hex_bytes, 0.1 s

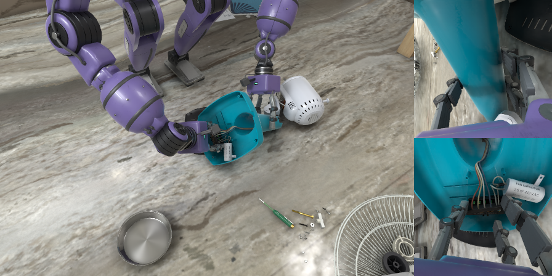R 5 695 570, 42 68 59, 6 63 -77, 55. L 186 708 636, -1 71 -71, -65 53 54, 68. Camera 778, -1 78 63, 100 1 0

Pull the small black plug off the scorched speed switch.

7FB7F87EE7D981180EA318018008008008008009C4
